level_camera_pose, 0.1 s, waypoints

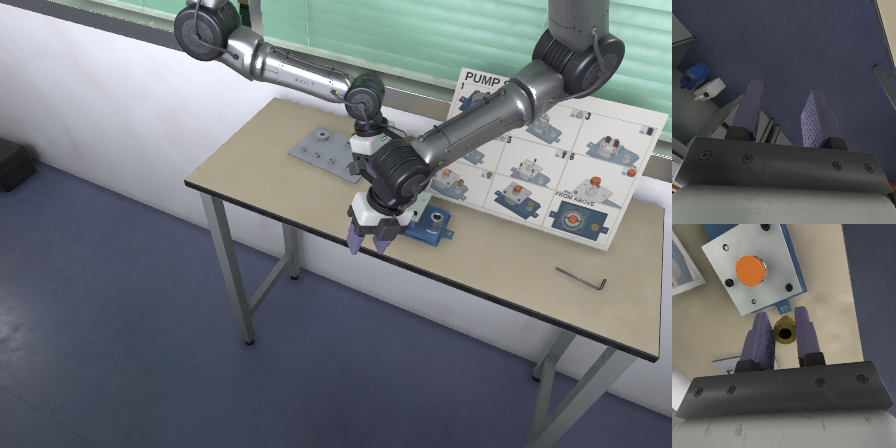R 96 667 782, 23 96 -19, -63 0 -78, 24. L 55 649 565, -27 96 -3, 93 27 26, 42. Base. Camera 798, 0 73 69, 100 0 0
R524667446523596481437500422024 L514662391473596497593527526042 B500500500

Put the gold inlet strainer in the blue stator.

R533665442523596482437500423000 B500500501
